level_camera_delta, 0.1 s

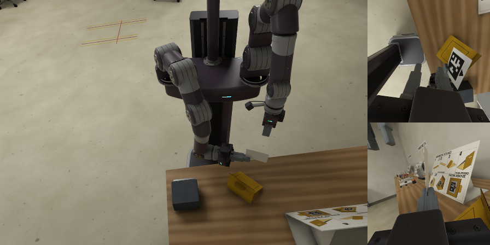R 203 905 563, 92 -18 -36, -35 6 -93, 0. L 278 779 616, 0 100 0, -36 0 -93, 30. Base. Camera 1075, -6 75 66, 100 9 0

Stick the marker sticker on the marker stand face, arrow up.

R516499501494502504500 L500500500500500500499 B500500500
